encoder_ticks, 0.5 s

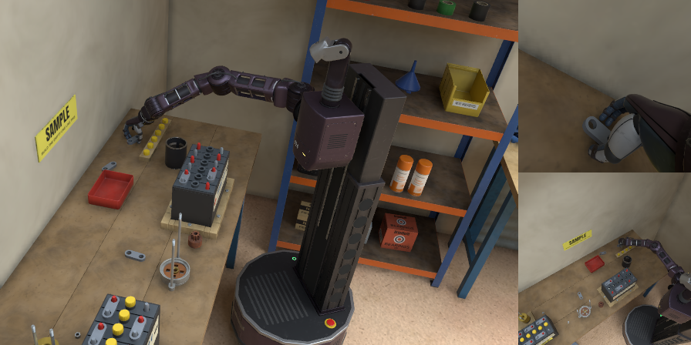R joints 85 49 -120 52 68 -45 77, 595 -479 792, 0 0 -100, 61 -79 0, 39, tips 13 14 104, 20 65 105, 5 65 105, -8 33 56, -18 33 50. Torso joints 606. Base. Camera 902 1306 2011, -35 -72 -59, -93 35 13
3019,2601,681,2637,2825,1534,2923,39,13,14,104,20,65,105,5,65,105,-8,33,56,-18,33,50,606,0,0,2048

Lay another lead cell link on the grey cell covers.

3017,2599,681,2634,2827,1536,2921,7,12,27,104,20,53,105,5,53,105,-9,34,56,-18,32,50,606,0,0,2048
